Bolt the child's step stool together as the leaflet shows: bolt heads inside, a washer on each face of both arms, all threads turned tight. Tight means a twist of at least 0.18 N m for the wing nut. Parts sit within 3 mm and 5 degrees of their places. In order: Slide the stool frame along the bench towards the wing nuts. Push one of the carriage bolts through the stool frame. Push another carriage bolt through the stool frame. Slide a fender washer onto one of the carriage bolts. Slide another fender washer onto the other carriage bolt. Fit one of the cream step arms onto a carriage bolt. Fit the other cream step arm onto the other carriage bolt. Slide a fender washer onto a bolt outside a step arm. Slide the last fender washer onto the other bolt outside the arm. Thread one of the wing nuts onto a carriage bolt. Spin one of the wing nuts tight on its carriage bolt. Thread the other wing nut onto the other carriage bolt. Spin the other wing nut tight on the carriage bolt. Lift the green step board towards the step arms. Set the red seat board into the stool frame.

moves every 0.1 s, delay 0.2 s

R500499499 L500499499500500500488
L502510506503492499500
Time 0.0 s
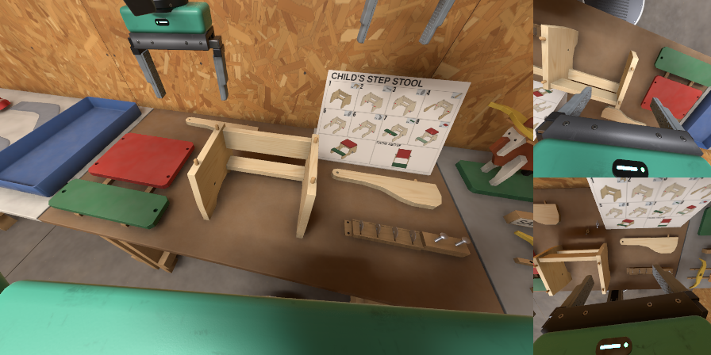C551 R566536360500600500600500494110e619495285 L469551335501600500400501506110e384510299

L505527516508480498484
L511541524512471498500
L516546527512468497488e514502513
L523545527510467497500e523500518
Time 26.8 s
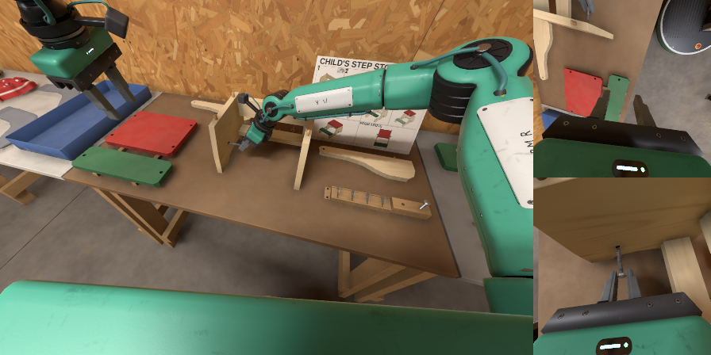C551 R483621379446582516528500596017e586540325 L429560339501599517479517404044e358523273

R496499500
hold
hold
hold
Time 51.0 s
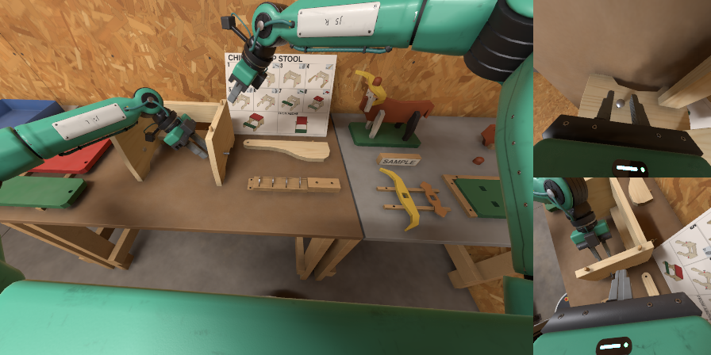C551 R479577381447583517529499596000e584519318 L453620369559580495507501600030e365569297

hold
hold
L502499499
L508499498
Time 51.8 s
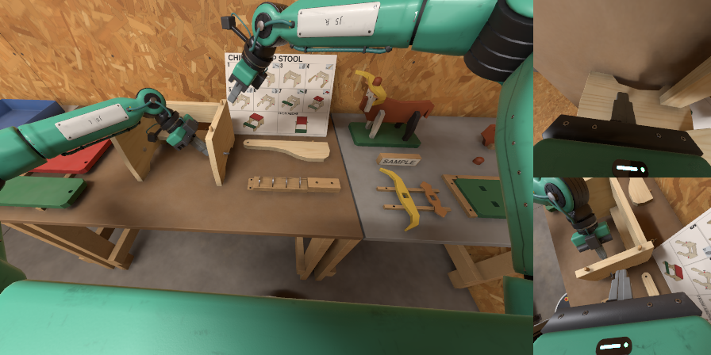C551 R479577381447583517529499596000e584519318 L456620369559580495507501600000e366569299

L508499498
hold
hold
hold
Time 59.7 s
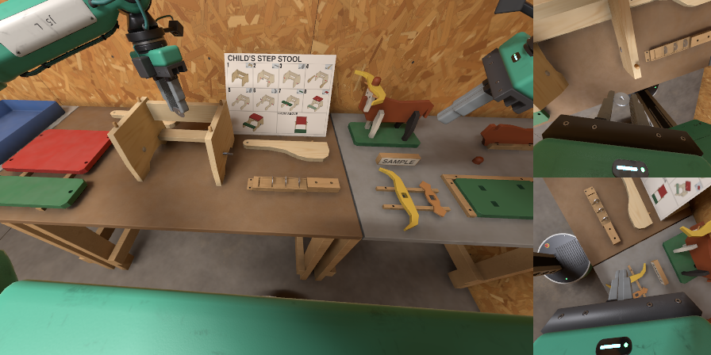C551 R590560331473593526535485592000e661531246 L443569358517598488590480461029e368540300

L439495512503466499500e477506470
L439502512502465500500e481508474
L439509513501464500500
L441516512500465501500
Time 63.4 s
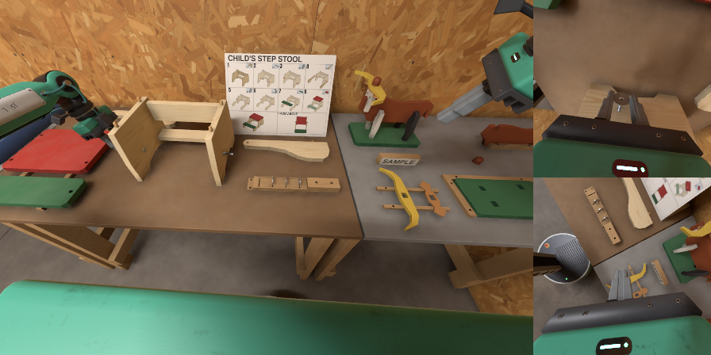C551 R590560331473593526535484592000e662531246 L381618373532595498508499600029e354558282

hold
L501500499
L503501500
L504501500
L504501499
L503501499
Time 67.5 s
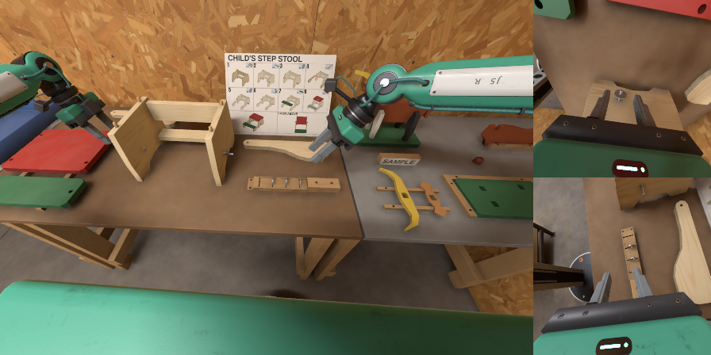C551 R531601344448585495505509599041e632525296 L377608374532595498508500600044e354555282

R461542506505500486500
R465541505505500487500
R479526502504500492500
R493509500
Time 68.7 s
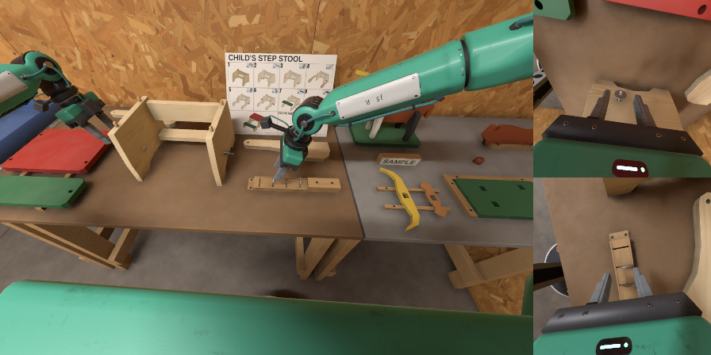C551 R513621348468595501505500600041e601519313 L377608373532595498508500600044e355555282

R502500499
R503500499
hold
hold
hold
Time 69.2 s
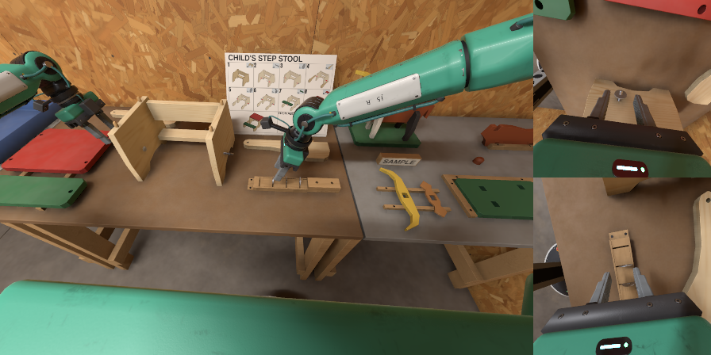C551 R513621348468595501505500600041e602519313 L377608373532595498508500600044e355555282

R500511501500500499500
R499522503
R498525503
R498519502
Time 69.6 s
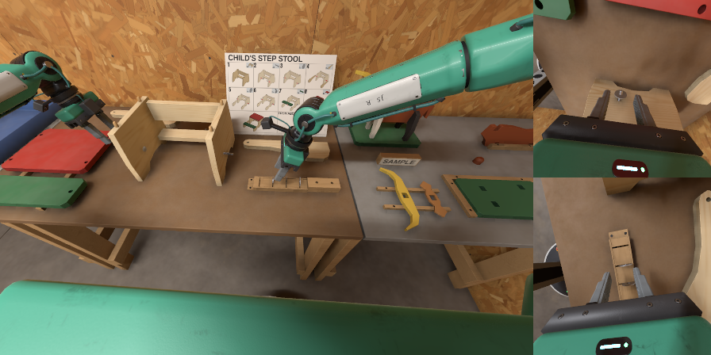C551 R513625349469595501505501600041e600521315 L377608374532595498508499600044e355555282

R498514500
R498509499
R499505499
hold
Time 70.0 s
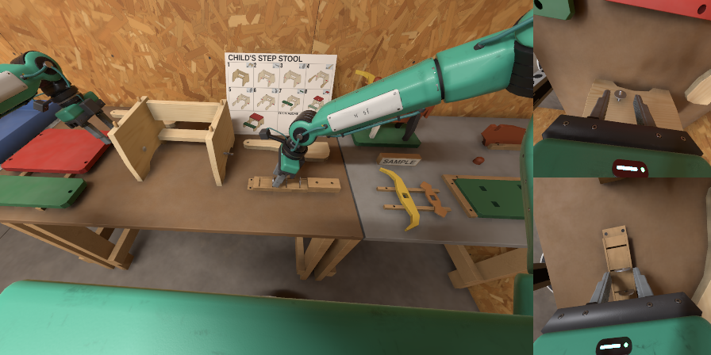C551 R512632349469595501505501600041e597525317 L377608373532595498508500600044e355555282

hold
R501500499500500500460
hold
hold
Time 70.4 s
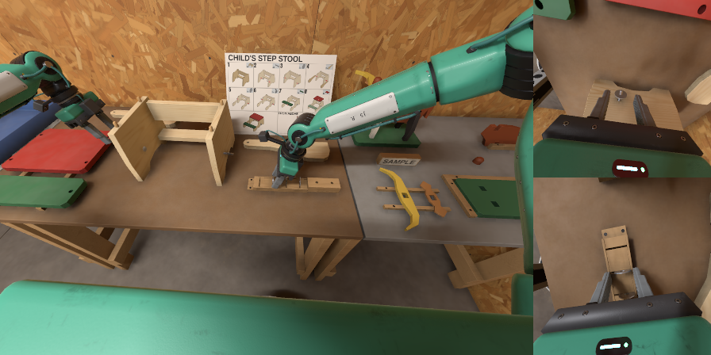C551 R512633349469595501505500600036e597525318 L377608374532595498508500600044e355555282

R500500499
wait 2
R501491499
R500480499
R497469502
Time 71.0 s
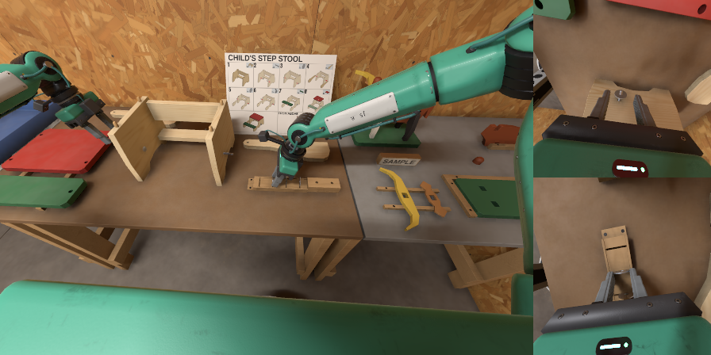C551 R512632349469595501505501600029e597524317 L377608373532595498508500600044e355555282

R491467505
R477482513500501500500
R464500520
R456507524
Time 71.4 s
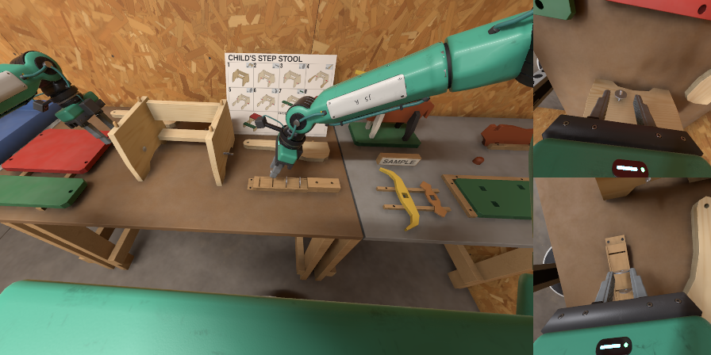C551 R507621353469595501505500600029e595520317 L377608374532595498508499600044e354555282

R455503525501501501500
R456501522
R460501519502502500500
R475501511
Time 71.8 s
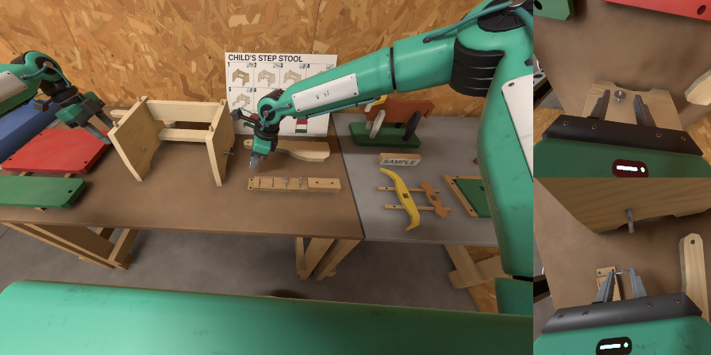C551 R488623362469595501506501600029e578527322 L377608373532595498508500600044e355555281

R491500503
hold
R503499499500500501500
R501499499
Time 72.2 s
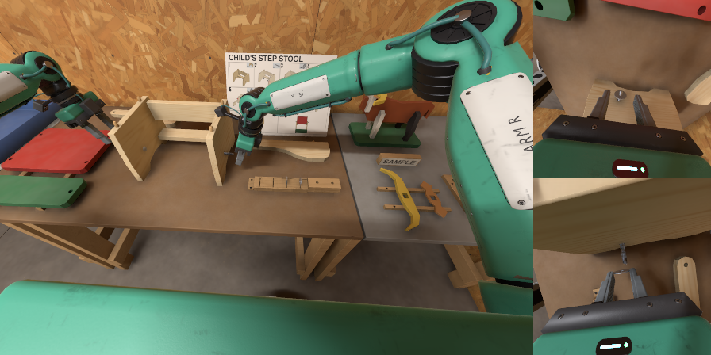C551 R482624366469595503508499600029e572529323 L378608373532595498508500600044e355555281

hold
hold
hold
R500493501
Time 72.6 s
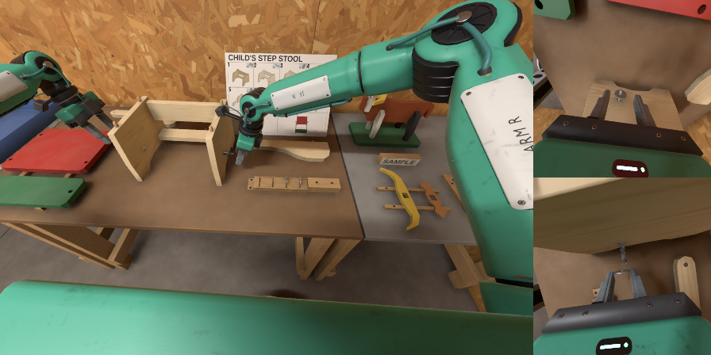C551 R482624366469595503508500600029e572529324 L378608373532595498508500600044e355555281

R498488504
R497485505
R497487504
R499492502
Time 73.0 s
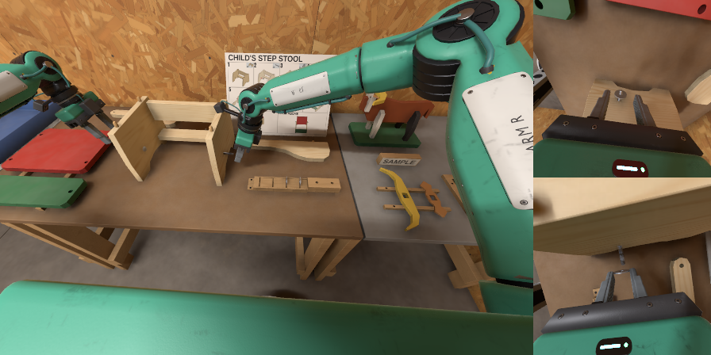C551 R480620367469595503508500600029e571528323 L378608373532595498508500600044e355555282

hold
hold
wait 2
R499500499
R498501499
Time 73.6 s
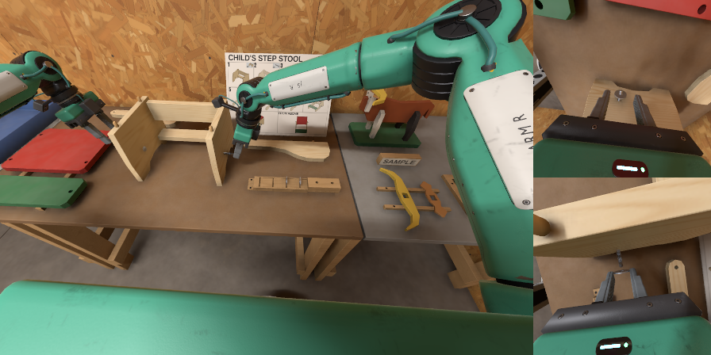C551 R480618368469595503508500600029e571528323 L378608373532595498508500600044e355555281

R497501499
R498501500
R498502500
R498502499
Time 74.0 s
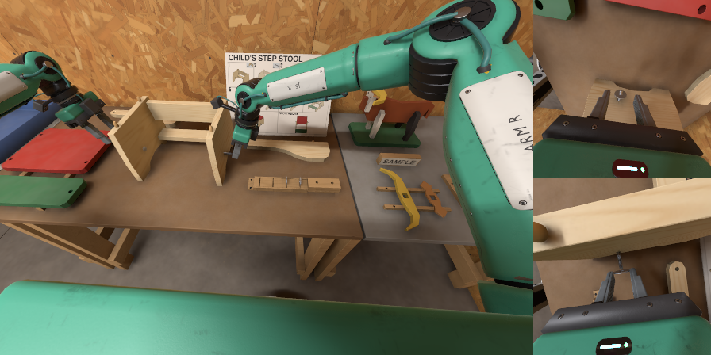C551 R479619368469595503508500600029e569529323 L378608373532595498508500600044e355555281

R497501499
R497501500
R499501499
R500502499
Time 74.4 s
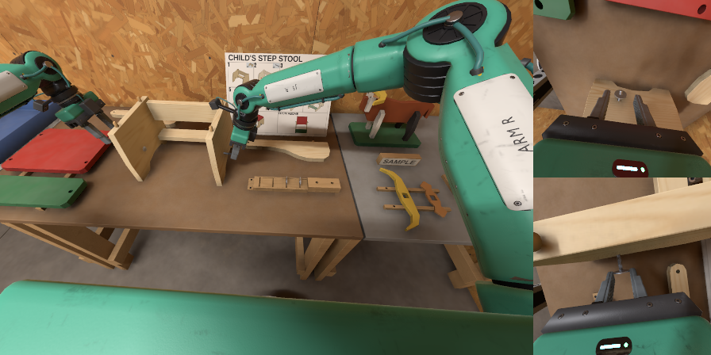C551 R477620369469595503507500600029e568530324 L378608373532595498508500600044e355555282

hold
hold
hold
hold
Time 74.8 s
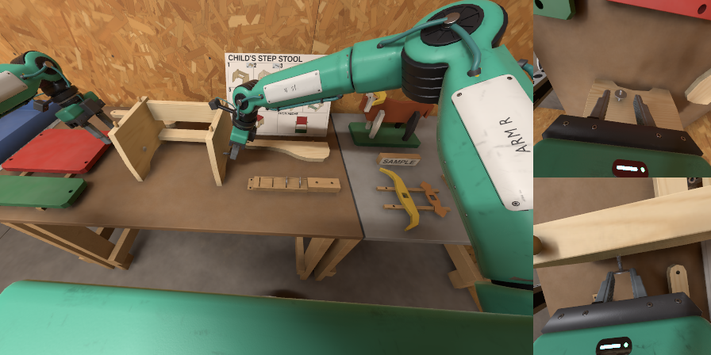C551 R477620369469595503508499600029e568530324 L377608374532595498508500600044e355555282

hold
R501500499
R500499499
R496498499
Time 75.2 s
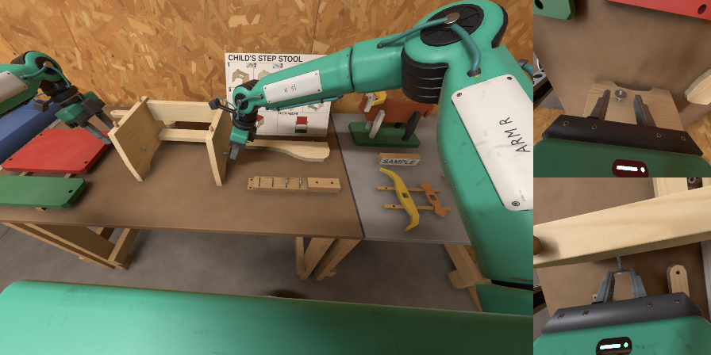C551 R477620369469595503508500600029e568530324 L377608374532595498508500600044e355555282

R492499499
R494499499
R498499499500500500515
hold
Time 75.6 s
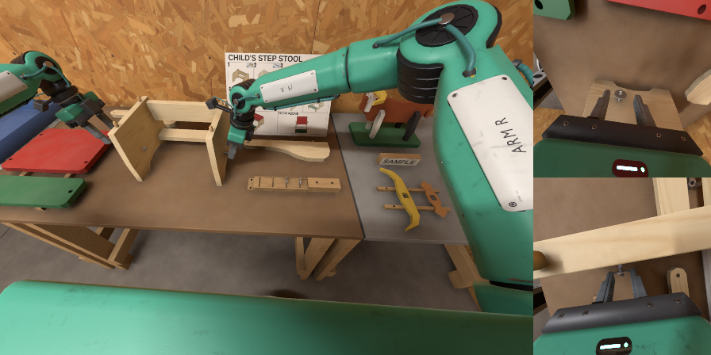C551 R475620369469595503508500600029e566530324 L378608373532595498508500600044e355555282

hold
hold
hold
hold
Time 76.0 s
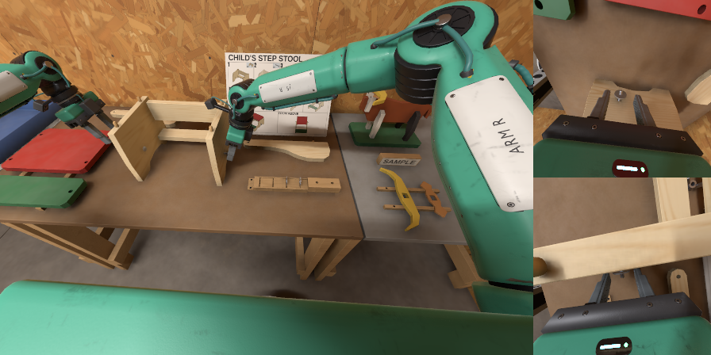C551 R475620369469595503507500600044e566530324 L378608373532595498508500600044e355555281

hold
hold
hold
hold
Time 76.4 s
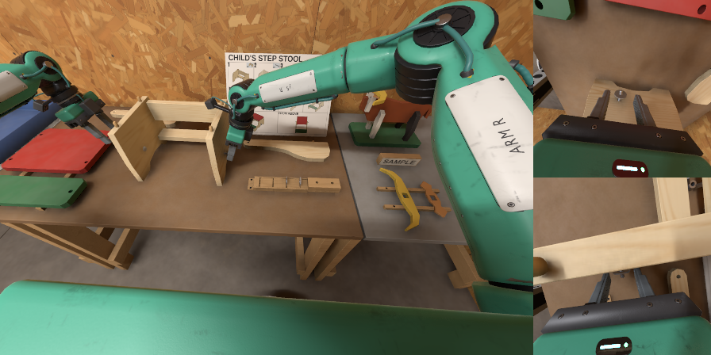C551 R475620369469595503508500600044e566530324 L378608373532595498508500600044e355555281

hold
hold
hold
hold
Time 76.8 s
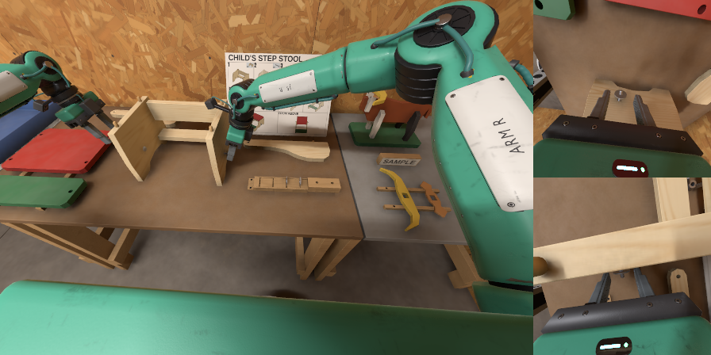C551 R475620369469595503508500600044e566530324 L378608373532595498508500600044e355555281

hold
hold
hold
hold
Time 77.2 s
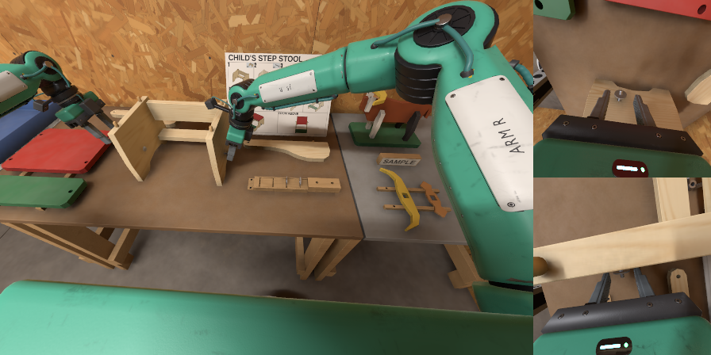C551 R475620369469595503508500600044e566530324 L378608373532595498508500600044e355555281

hold
hold
hold
hold
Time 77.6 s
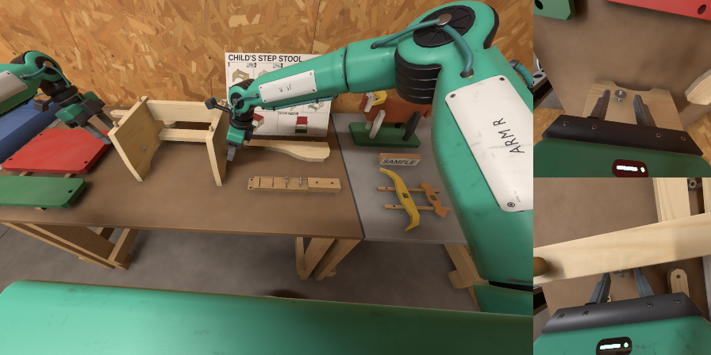C551 R475620369469595503508500600044e566530324 L378608373532595498508500600044e355555281

hold
hold
hold
hold
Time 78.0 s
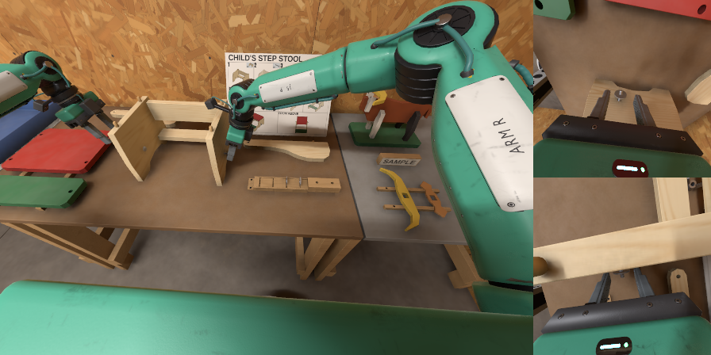C551 R475620369469595503508500600044e566530324 L378608373532595498508500600044e355555281

hold
hold
hold
hold
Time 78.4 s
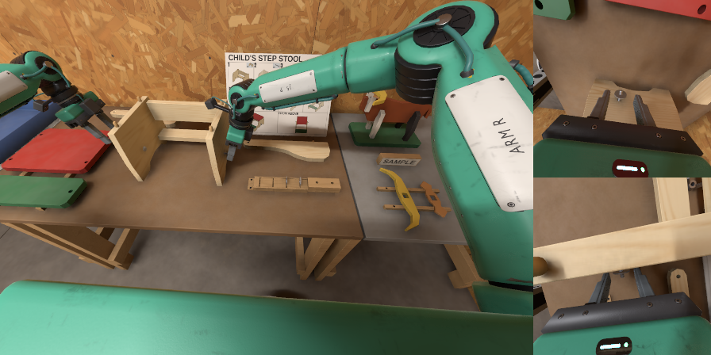C551 R475620369469595503508500600044e566530324 L378608373532595498508500600044e355555281

R508486498 L508477507501500504503
R517473497 L516455515501500507506
R530463496500499501500 L526444517502501508500
R541462494499498502500 L533449515502501507503
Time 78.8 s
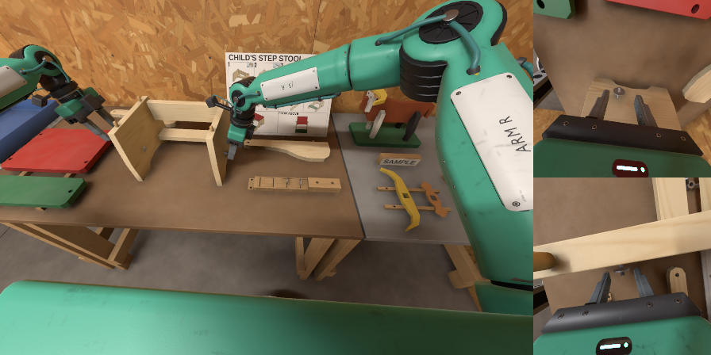C551 R478615368469595503508500600044e570527323 L381600377528596499508499600050e357552285

R548462492498495504500 L539455513502501506500e519478523
R550465488498493506500 L544460511503502506503e520477523
R553468485497493506500 L550467509503502505500
R554469482497493506500 L554473507502502504503
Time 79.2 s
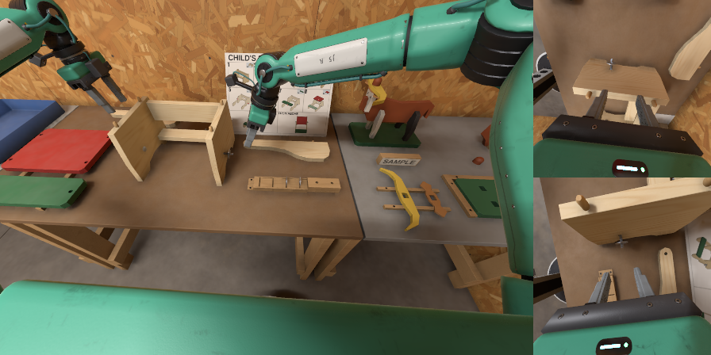C551 R496600365464593499502502600044e590520317 L395581383519598501510497599056e364543293

R554471481497494505500 L557481505502501503500
R554472480498494504500 L559487504502501503500
R555473478498495502500 L561494503502501503500
R555474477498497501500 L560498503501501502505
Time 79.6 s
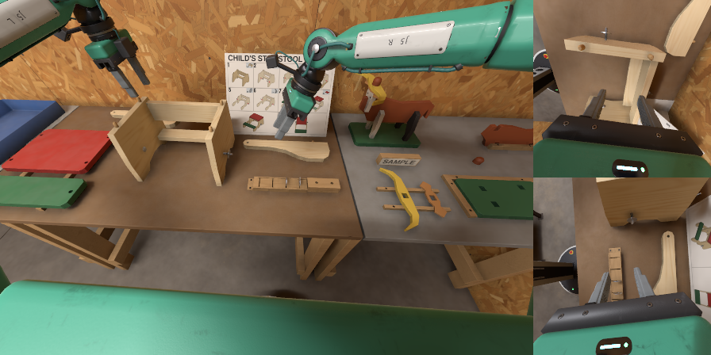C551 R518588358457590492492505600044e614520307 L418572386513599504512495599059e372537302

R556475476499498500500 L561504503501501502500e530492523
R556477475 L561509502501500501503
R556478474500501497500 L560512501501500501500
R556479474501502496500 L558517501500500501503
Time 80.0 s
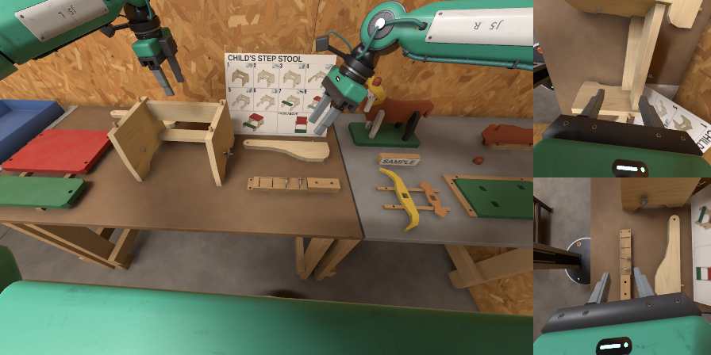C551 R543576347457590490489506599044e633520292 L446575388510599505513494599067e383534312

R555480474502504494500 L556519502500499502500
R556481473503505492500 L556523502500499502503
R556481473505507490500e526502453 L555525502500499501500
R557482475508509488500e524504452 L553527502499499501500
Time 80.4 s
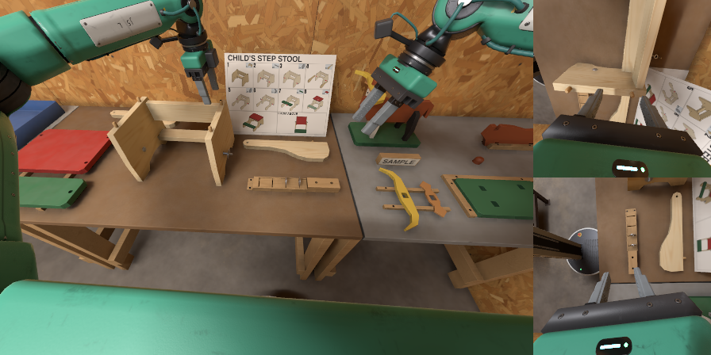C551 R563569338463593495494503600044e648521273 L467582390507600505512494599073e398535321

R559480481512512486500e522509453 L551529503499499501500
R558480487514513485500e519512457 L551531503499499501500
R537487493510509489500 L549534503499498502500
R513494498 L547536503499498502503
